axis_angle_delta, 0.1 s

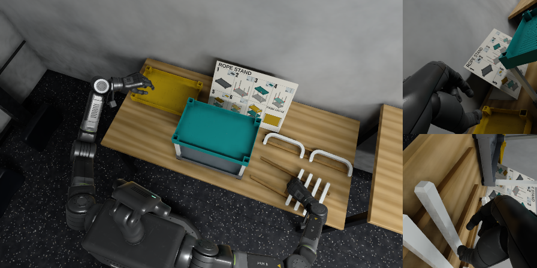R 535 -547 56, 69 -14 -71, 20 98 0, 16, tips 15 25 124, 15 69 125, 6 44 74, -10 41 66, -21 39 59. L 660 250 306, 32 -39 -86, -52 69 -50, 12, tips 15 -28 124, 15 -66 125, 6 -44 74, -10 -40 66, -22 -39 60. Base. Camera 53 -228 1437, 39 14 -91, 33 -94 0

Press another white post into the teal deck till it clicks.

right position: 0.0 0.0 -2.4; gripper: 1.2; thumb: 0.0 0.3 0.0; index: 0.0 -0.4 0.0; middle: 0.0 0.0 0.0; ring: 0.0 0.0 0.0; little: 0.0 0.0 0.0
left position: 0.0 0.0 0.0; gripper: 1.2; thumb: 0.0 0.0 0.0; index: 0.0 0.0 0.0; middle: 0.0 0.1 -0.1; ring: 0.0 0.0 0.0; little: 0.0 0.0 0.0
base: 0.0 0.0 0.0
